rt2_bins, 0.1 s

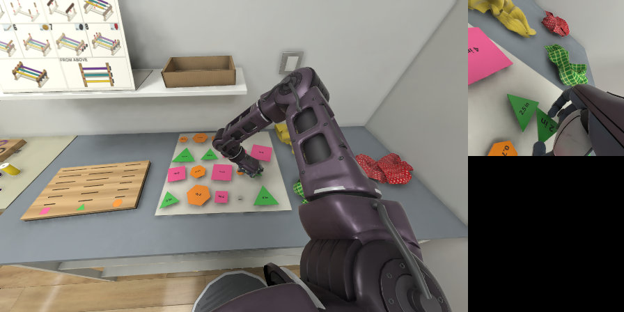R 431 -276 46, 1 0 -100, -61 -79 0, 23, tips 13 15 90, 13 64 91, 6 37 54, -8 35 49, -18 35 44. Base. Head -28 47. Camera 122 -39 562, 60 -32 -73, -47 -88 0

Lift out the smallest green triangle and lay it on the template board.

0 122 133 128 128 128 113 229 128 128 128 128 128 128 128 128 128 128 128 128 128 128 128 128 128 128 128 128
